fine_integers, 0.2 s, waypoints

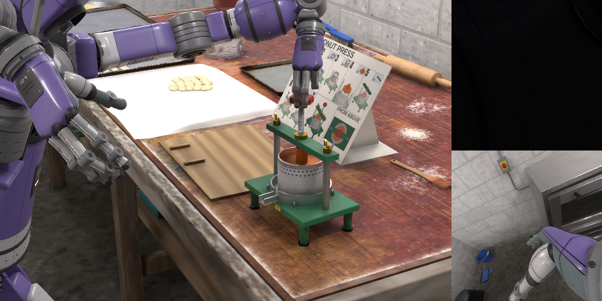R 302 -459 1324, 72 32 -61, 12 -93 -34, 96, tips 15 -12 123, 21 106 124, 4 106 125, -13 107 122. L 585 269 1108, 0 0 -100, 11 99 0, 46, tips 18 -16 125, 24 -77 125, 7 -77 125, -10 -41 57. Base. Camera 470 -1335 1678, -3 92 -40, 100 3 -3
30230,-45932,132383,-25353,363,-11290,9600,1494,-1203,12306,2112,10564,12424,395,10633,12532,-1255,10668,12163,58482,26861,110813,1687,31365,-62,4572,1826,-1623,12453,2439,-7692,12534,677,-7698,12544,-982,-4146,5713,0,0,0

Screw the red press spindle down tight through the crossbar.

30225,-45825,132428,-25348,352,-11292,9600,1492,-1200,12307,2112,10562,12425,393,10631,12533,-1256,10666,12164,58492,26903,110812,1291,31386,-43,4808,1714,-1424,12451,2419,-7705,12523,672,-7729,12518,-984,-4102,5767,10,-17,-3
